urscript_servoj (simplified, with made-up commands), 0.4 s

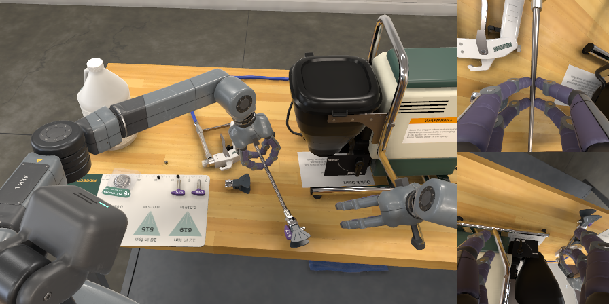R joints 60 78 -64 97 -80 55 62, 678 -311 166, 45 38 -81, -65 76 0, 151, tips 22 -88 176, 22 88 176, -22 87 176, -22 -88 176. L joints 79 21 -85 53 -94 69 -18, 796 25 71, 20 -21 -96, 63 -72 29, 3, tips 22 11 175, 22 -11 175, -22 -12 175, -22 10 175. Torso joints 763. Camera -63 -275 1090, 61 29 -74, 40 -91 -2
right: servoj([1.0535, 1.3602, -1.1222, 1.6887, -1.3930, 0.9533, 1.0744])
right: rq_move(0)
right: set_thumb([0.022, -0.088, 0.176])
right: set_index([0.022, 0.088, 0.176])
right: set_middle([-0.022, 0.087, 0.176])
right: set_ring([-0.022, -0.088, 0.176])
left: servoj([1.3855, 0.3743, -1.4876, 0.9273, -1.6366, 1.1965, -0.3125])
left: rq_move(250)
left: set_thumb([0.022, 0.011, 0.175])
left: set_index([0.022, -0.011, 0.175])
left: set_middle([-0.022, -0.012, 0.175])
left: set_ring([-0.022, 0.010, 0.175])
set_torso([0.763])

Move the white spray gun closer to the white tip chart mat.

right: set_thumb([0.022, -0.087, 0.175])
right: set_index([0.022, 0.087, 0.176])
left: servoj([1.4265, 0.5586, -1.4521, 1.1409, -1.5780, 1.2991, -0.4836])
left: rq_move(255)
left: set_thumb([0.022, -0.019, 0.157])
left: set_index([0.022, 0.032, 0.146])
left: set_middle([-0.022, 0.029, 0.148])
left: set_ring([-0.022, -0.031, 0.147])
